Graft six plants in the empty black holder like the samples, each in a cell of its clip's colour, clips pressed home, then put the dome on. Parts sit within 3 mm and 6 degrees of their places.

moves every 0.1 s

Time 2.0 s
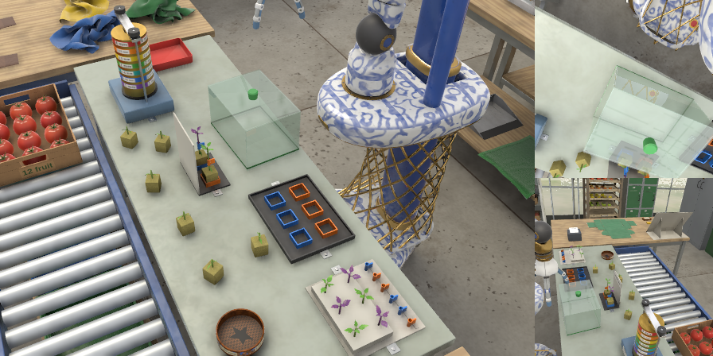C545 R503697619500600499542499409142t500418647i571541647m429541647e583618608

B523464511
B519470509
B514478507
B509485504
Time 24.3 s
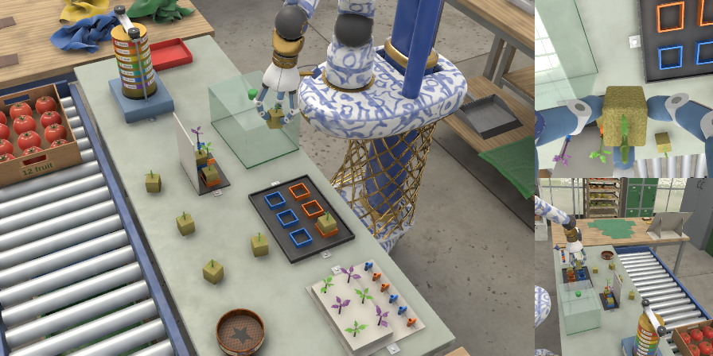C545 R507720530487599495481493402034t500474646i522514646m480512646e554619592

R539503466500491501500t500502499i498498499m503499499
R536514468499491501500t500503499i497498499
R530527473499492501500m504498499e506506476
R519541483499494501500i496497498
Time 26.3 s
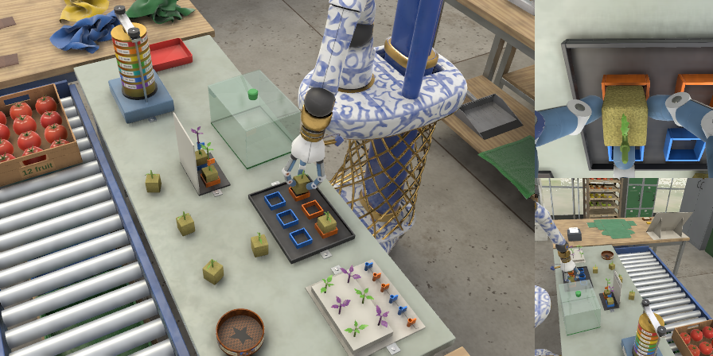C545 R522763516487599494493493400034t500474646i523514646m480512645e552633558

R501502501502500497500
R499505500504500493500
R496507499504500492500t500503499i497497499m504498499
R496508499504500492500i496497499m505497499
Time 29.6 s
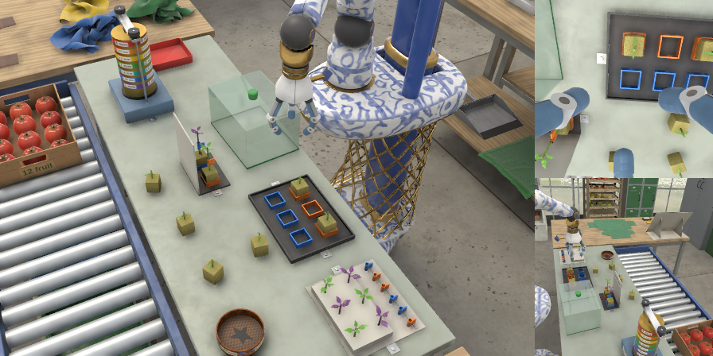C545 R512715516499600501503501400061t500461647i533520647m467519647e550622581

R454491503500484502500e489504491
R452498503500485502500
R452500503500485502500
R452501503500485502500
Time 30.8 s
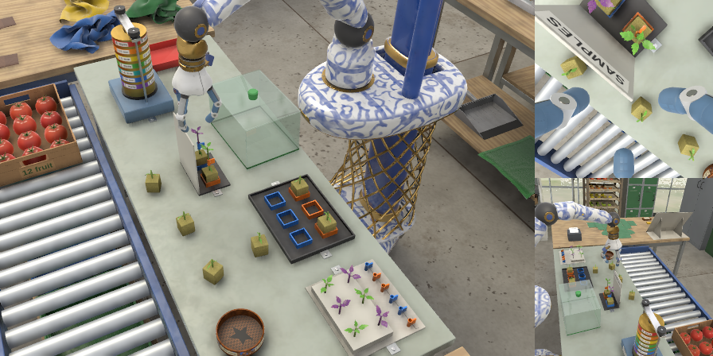C545 R451713520492600498565504424061t500461647i533520647m466519647e522637570

R452500503500485503500
R453502503499485502500
R453503503499485502500
R456511503499485504500
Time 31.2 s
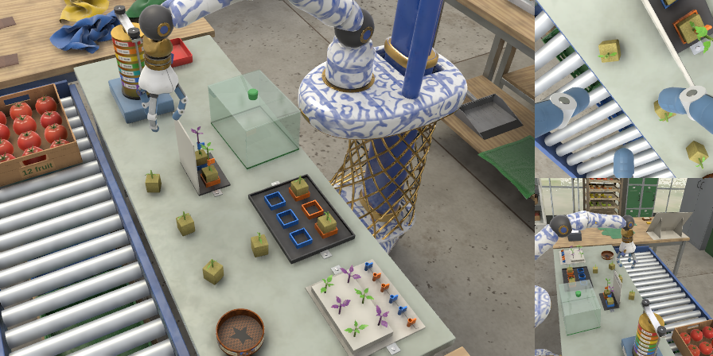C545 R431714522490599496581506441061t500461647i533520647m466519647e507649568

R461523502499486505500
R474537501499490503500
R487549500500496500500
R496556500501499499500
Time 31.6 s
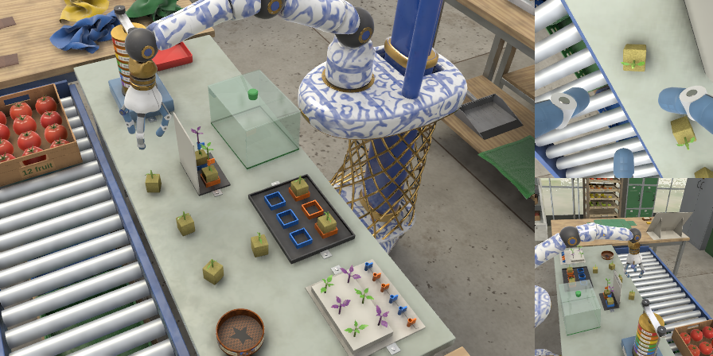C545 R422732522489599494587507451061t500461647i533520647m466519647e498661567

R499557500e495516493
R500552500e497514493
R501544500
R501529500
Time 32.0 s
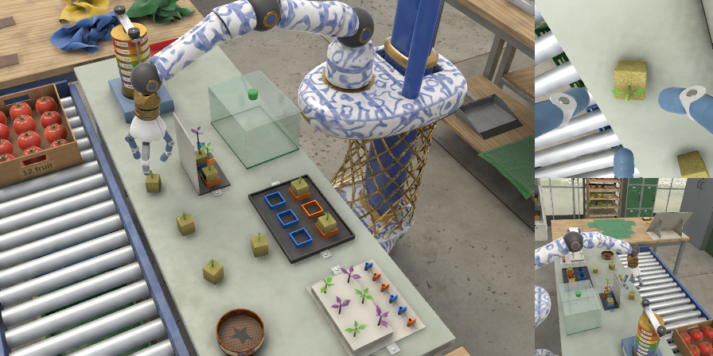C545 R421752522489599495587507451061t500461647i533520647m466519647e496668565

hold
hold
hold
R500512501
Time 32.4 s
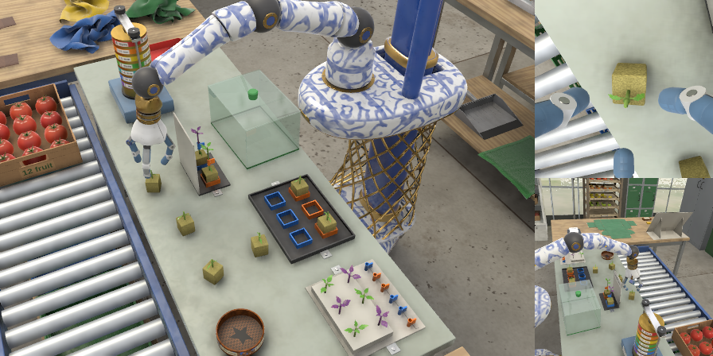C545 R421754522489599495587507451061t500461647i533520647m466519647e496669565

R500524501500501500500
R500528501
R500525501t500503500i498498500m503498500
R500520500t500505500i496497500m505497500
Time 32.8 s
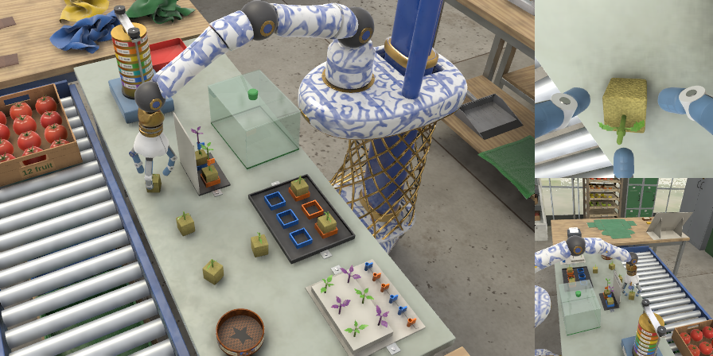C545 R421765523489599495586507450059t500463647i533519647m468519647e494673564

R500515500t500505500
R500507500t500505500i496498500m504498500
Rt500502499m503499499
Rt500505498i493496498m507496498
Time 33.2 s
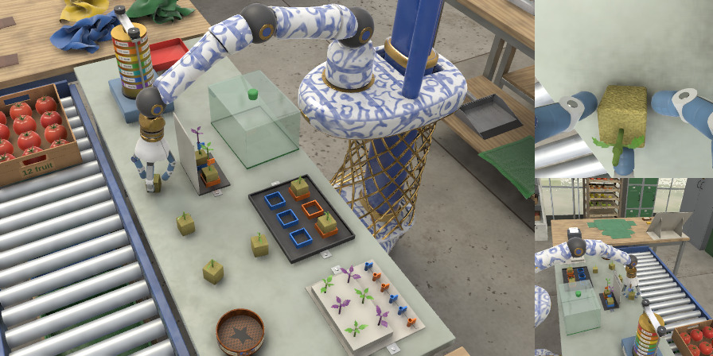C545 R421768523489599495586507450048t500468646i528516646m473516646e493675563

R500500500t500504500i496498500m503498500
Rt500505501i496498501m503498501
Rt500498501i502501501m502498501
Rt500497500m504498500
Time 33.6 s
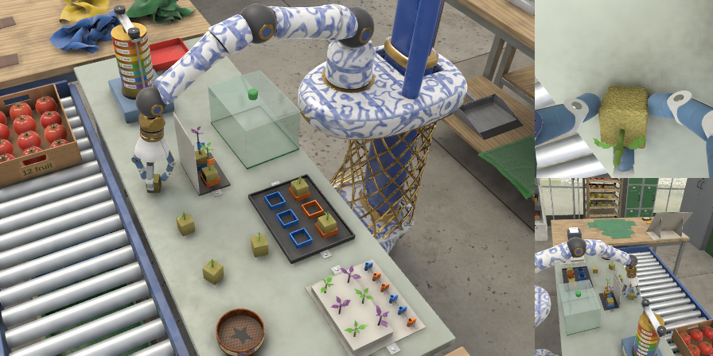C545 R421768523489599495586507450041t500470647i526515647m477513647e493675563

Rt500503499i497498499m502499499
Rt500508499i492495498m505497498
Rt500508498i491495497m505497497
Rm505497498
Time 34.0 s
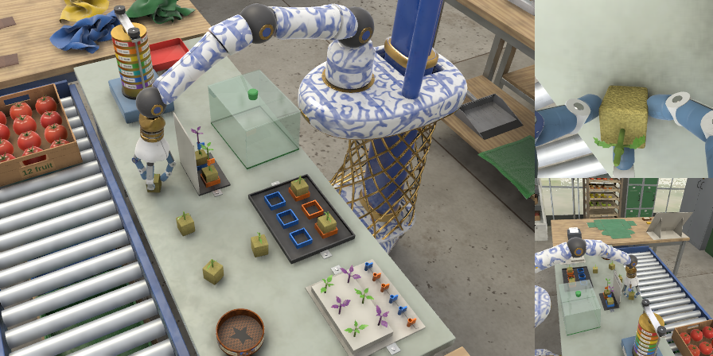C545 R421768523489599495586507450036t500473646i523514646m479512646e493675563

Rm505497498
Ri494495498
Rt500503499i496497499m503499499
hold
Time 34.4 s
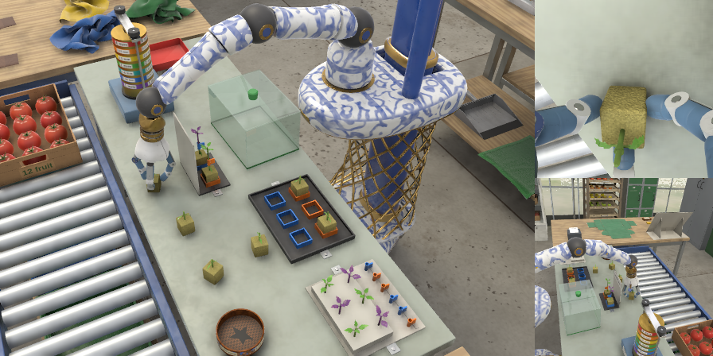C545 R421768523489599495586507450036t500474646i523514646m479512646e493675563

hold
R502480497499504500500m503498499
R504461493499508501500
R509451486499510501500
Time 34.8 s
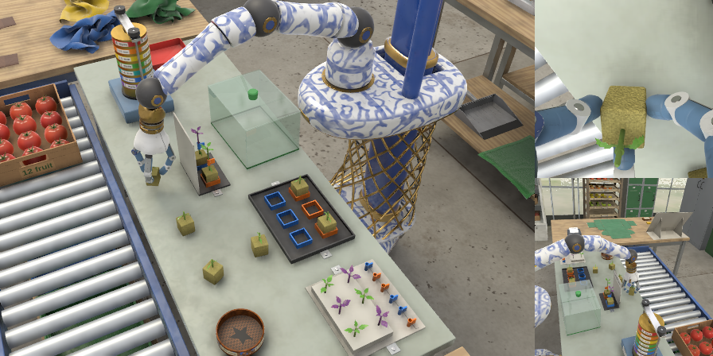C545 R423758521487599495582508444036t500474646i523514646m479512646e495671563

R514454478499511501500
R519459468498512501500
R524467462498512501500i495497498m504498498
R529478459499512501500t500504499i494497498m505497498
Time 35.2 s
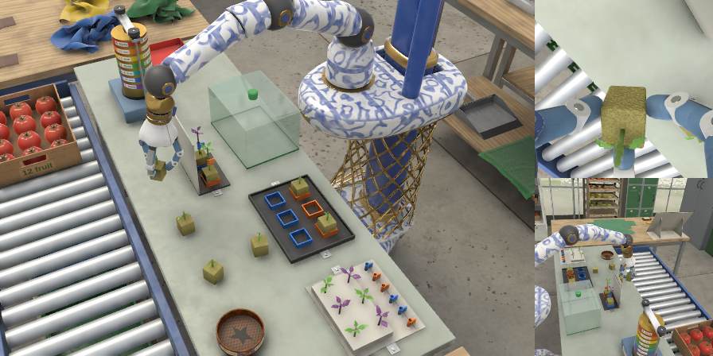C545 R431742507485599495571507430035t500474646i523514646m479512645e503663558

R532487457499511500500
R535494457498511500500i494497498
R537498458498512501500
R541499461498512501500
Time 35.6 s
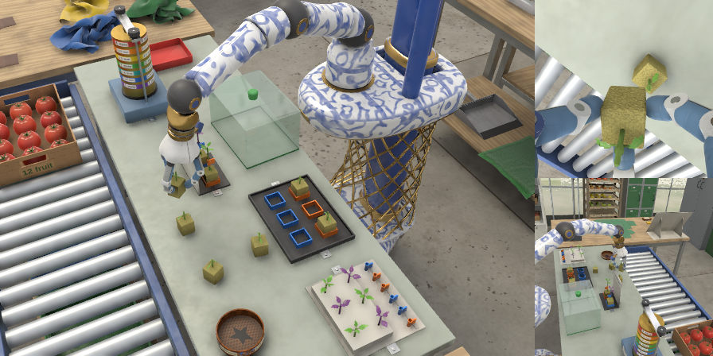C545 R446740488483598495558506419035t500474646i522514646m479512645e512664549

R543500464498511501500e528499479
R546499469498511501500
R550500474498512500500
R552499480498512500500
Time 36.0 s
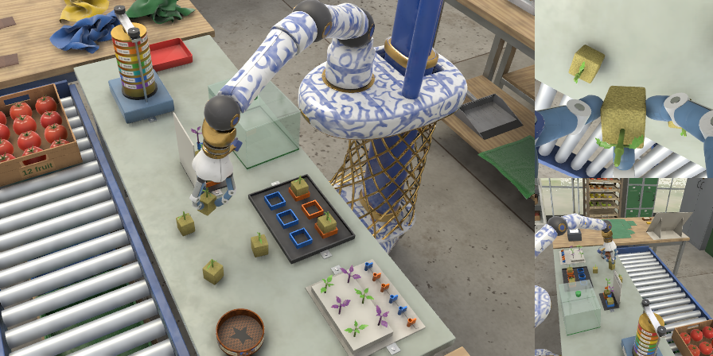C545 R466740476481598496543504410035t500474646i522514646m479512645e525662542

R554499485499511501500
R556499491499511501500
R556499496499512501500
R555499500498512500500
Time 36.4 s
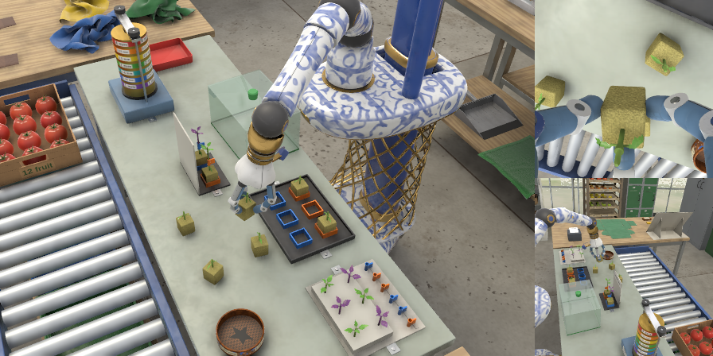C545 R489740472478598497527503404035t500474646i522514646m479512645e540654540

R556501502498512500500
R555507505499512500500
R552515506499512500500
R545526506499511501500
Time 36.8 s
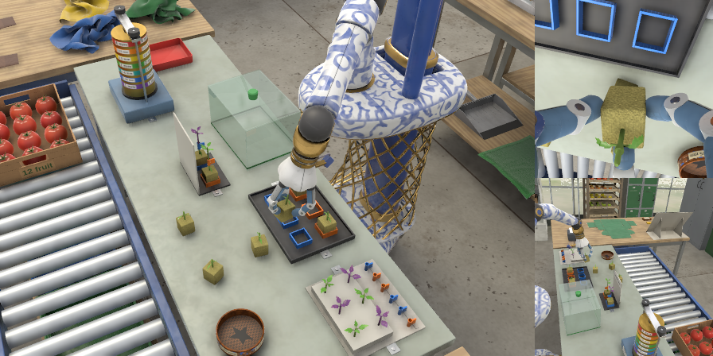C545 R512745474477597499509501400035t500474646i522514646m479512645e554648542

R538535506499511501500e528509492
R526538504499512500500
R514535502499511500500
R505521501499507500500
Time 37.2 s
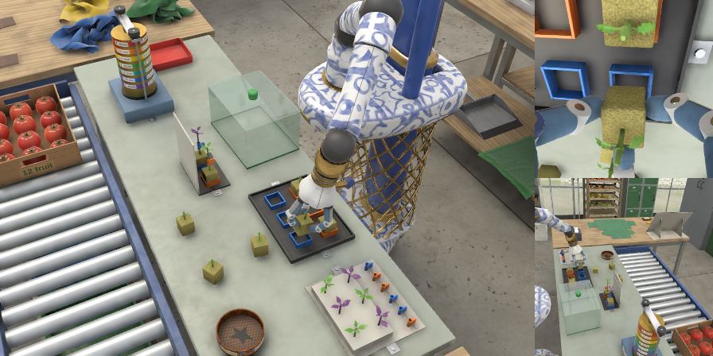C545 R522760475476597501493500400034t500474646i522514646m479512645e563654537

Ri496498498m504498499
R500500501t500502499i497498499m503499499
Ri497499499
R499500500
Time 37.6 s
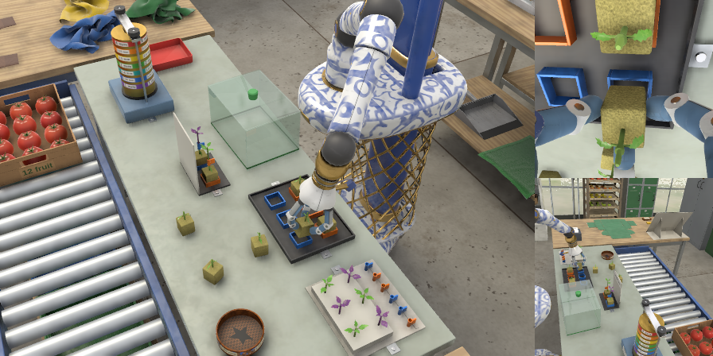C545 R522760476476597501492499400035t500474646i522514646m479512646e563654537

R498502499
R497505499499500501500
R498506499
R500506500
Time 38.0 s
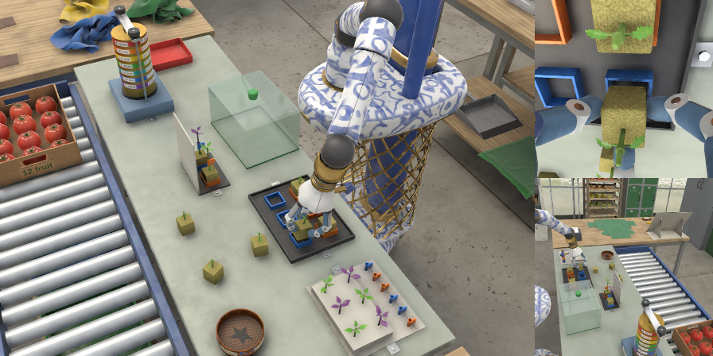C545 R521762475476597500492499400035t500474646i522514646m479512646e563656536

R502504501
R503502502500500499500
R501502501502500496500
R497505499503500493500
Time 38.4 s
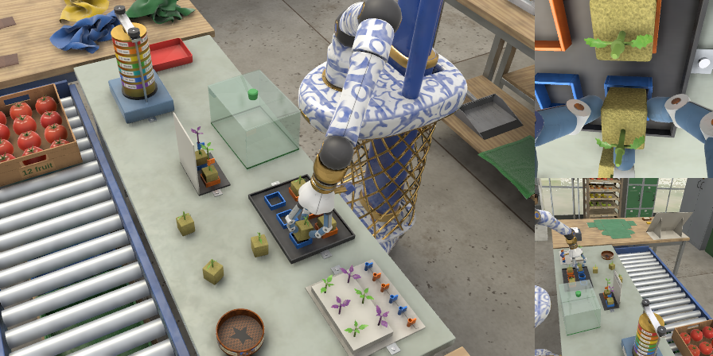C545 R521763475479598502492500400035t500474646i521515646m479513645e562656536

R496507498504500492500i498497499
R497508499504500492500t500503500i497496499m504498499
R497506499503500494500t500502500i498497499m503498500
R498505500502500496500
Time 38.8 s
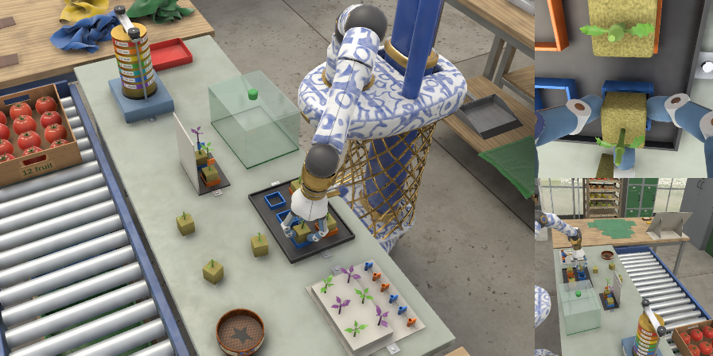C545 R520767475489599507493506400035t500474646i522514646m479512646e555660533

R499502500m503498499
hold
R500500500
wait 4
R501500500
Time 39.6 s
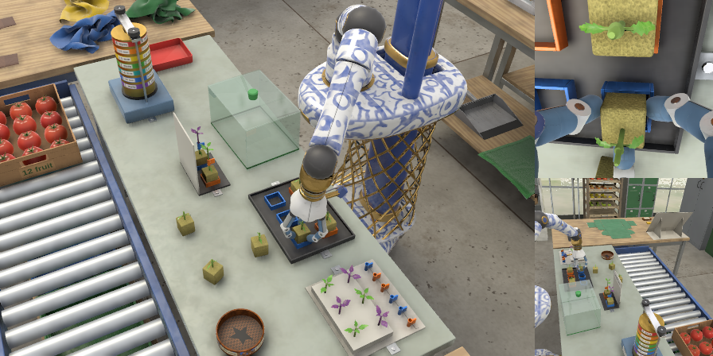C545 R520767475489599507493506400035t500474646i522514646m479512646e554661533

hold
hold
Ri498498499m502499499
R500498501t500501500i499499500m501500500
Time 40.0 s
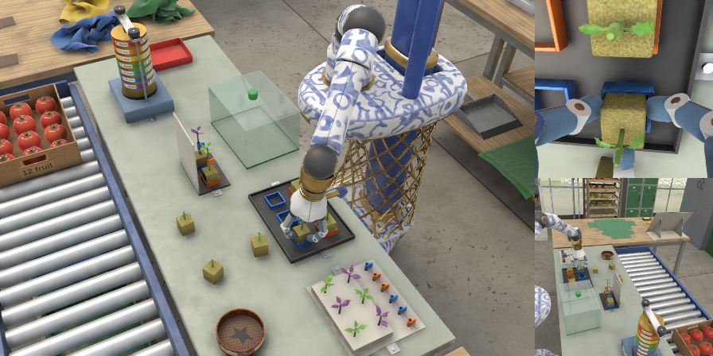C545 R520767475489599507493506400035t500474646i522514646m479512646e554661533

Rt500499500i501500500m499500500
R500499500t500498500i501501500m499501500
Rt500498500i502501500m498501500
Rt500497500i502501500m498501500
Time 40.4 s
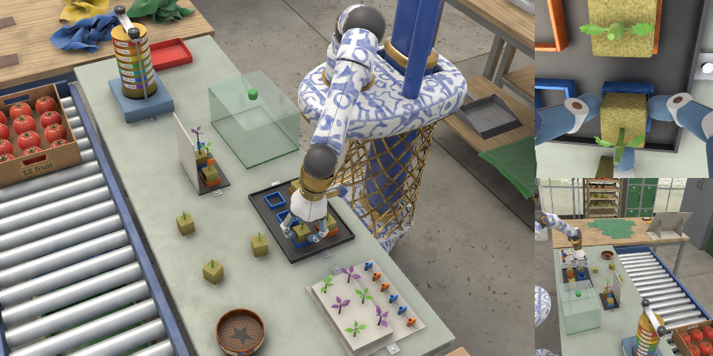C545 R520767475489599507493506400039t500471647i524516646m477513646e554661533

Rt500495500i505502500m494503500
hold
Rt500497500i504501500m495503500
R500498500
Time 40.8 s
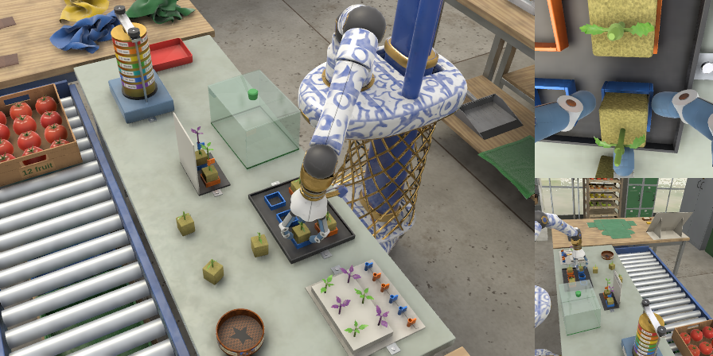C545 R520767475489599507493506400050t500467647i528517646m472516646e554661533

R500483500
R500467500
R500460500
R500464500
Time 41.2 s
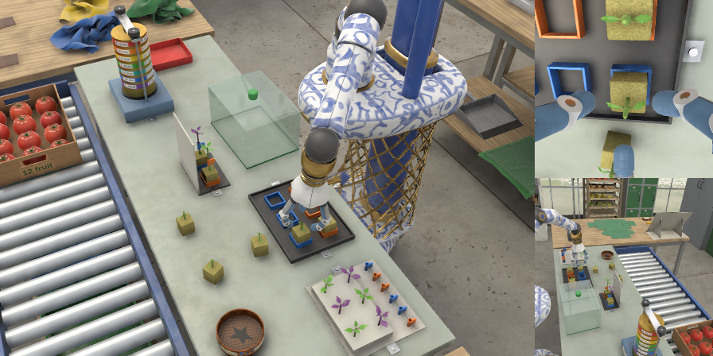C545 R520754475489599507493506400051t500466647i529517646m471517646e554655536

R500479500
R500492500
R500499500
hold
hold
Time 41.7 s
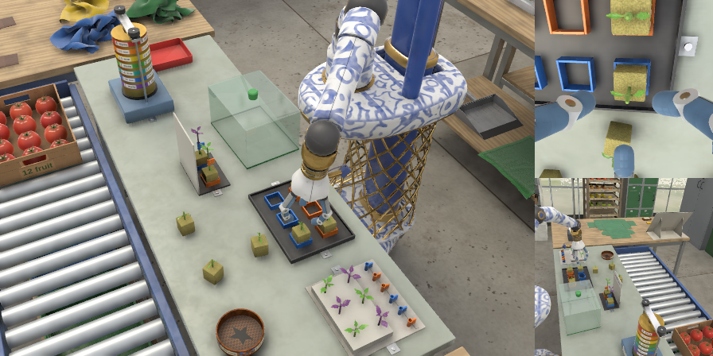C545 R520750475489599507493506400051t500466647i529517646m471517646e555653538

B500503500
B500509500
B500516500
B500523501
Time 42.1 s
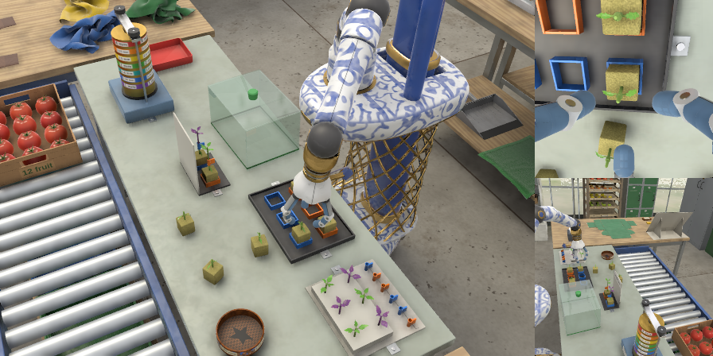C545 R522750472489599507493506400051t500466647i529517646m471517646e556653535

B500529501
B501534500
B501539500
B501543501
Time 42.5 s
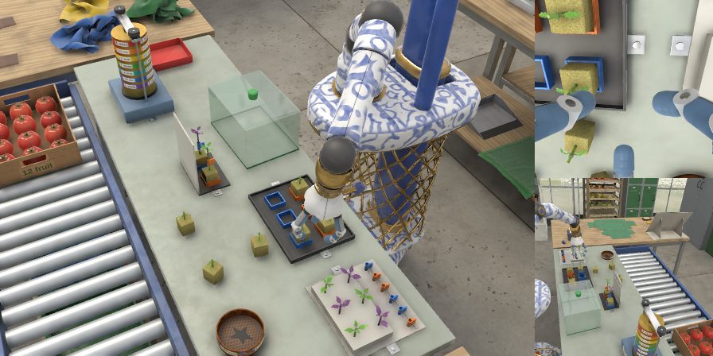C545 R528750459489599507493506400051t500466647i529517646m471517646e562653522

B500545501
B500547501
B501547501
B501547501
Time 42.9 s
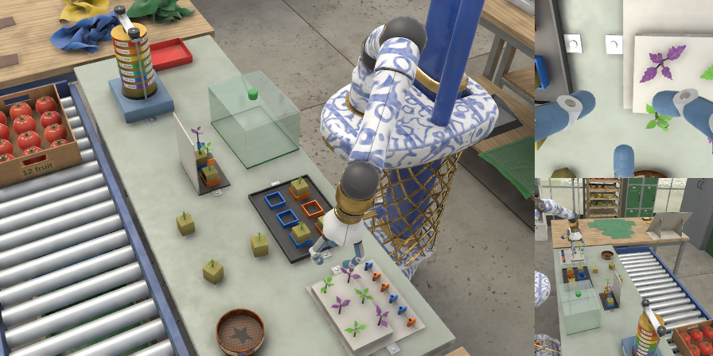C545 R537750441489599507493506400051t500466647i529517646m471517646e571653504

B501546500
B500543500
B500539501
B500535501
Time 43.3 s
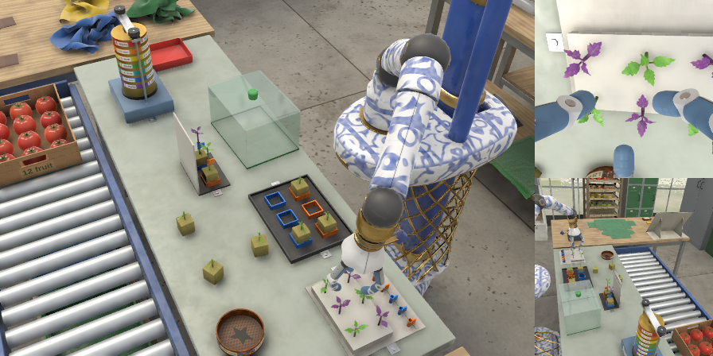C545 R545750424489599507493506400051t500466647i529517646m471517646e579653488

B501530501
B501524500
B500517500
B500510500
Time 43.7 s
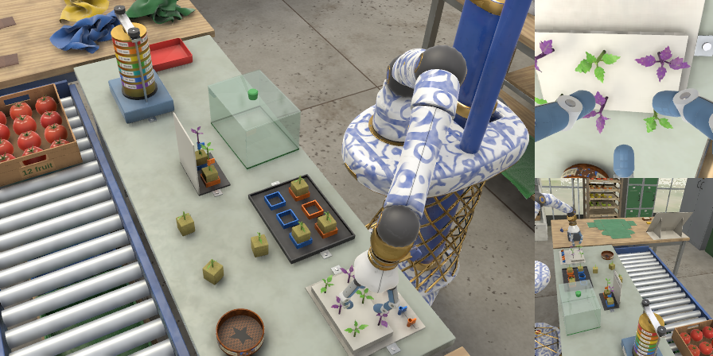C545 R549750414489599507494506400051t500466647i529517646m471517646e583653478

hold
hold
hold
hold
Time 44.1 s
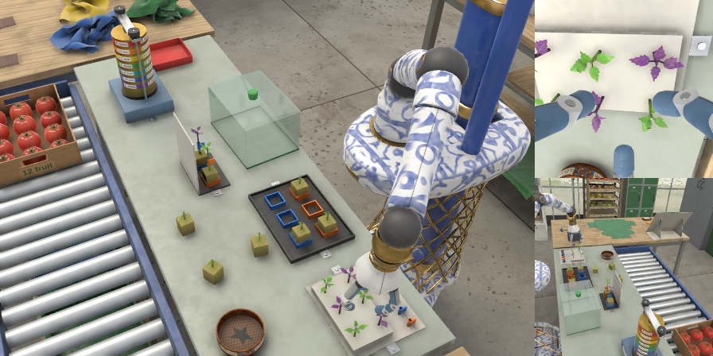C545 R550750414489599507494506400051t500466647i529517646m471517646e584653477

hold
hold
R484496511t500496500i504502500m496502500
R468493522499500499500t500495500i505502500
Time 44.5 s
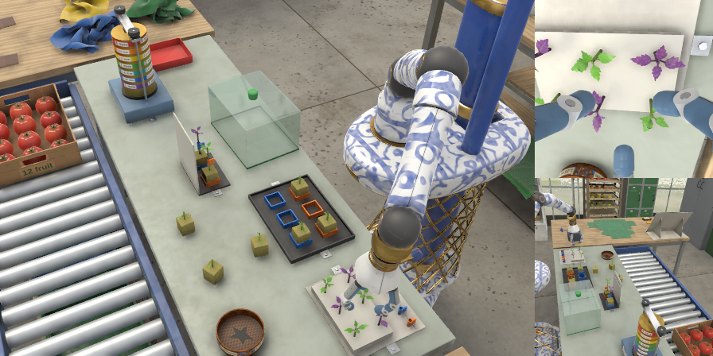C545 R548750415489599507494506400053t500465647i530518646m470517646e583652478

R457494529
R454497531499499499500
R453499532499499499500
R453499533
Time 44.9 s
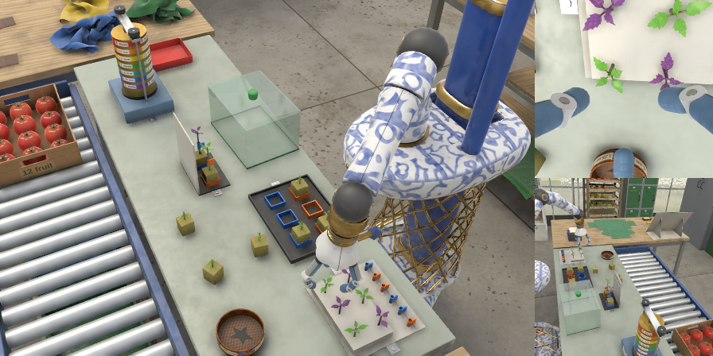C545 R529748428491599505495504400061t500461647i534519646m467519646e573646485

R453499532500500499500
R453500532500500499500
R453500532499500499500
R453499532e477500511
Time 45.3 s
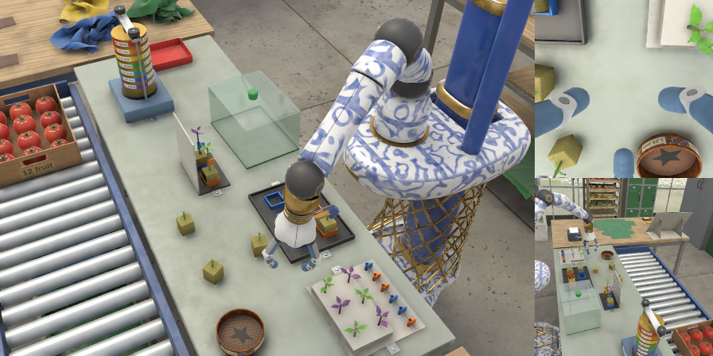C545 R509748442493600504495503400061t500461647i534519646m467519646e562645490

R453499532499500499500e477503510
R453500532
R453501533499499499500
R453501532
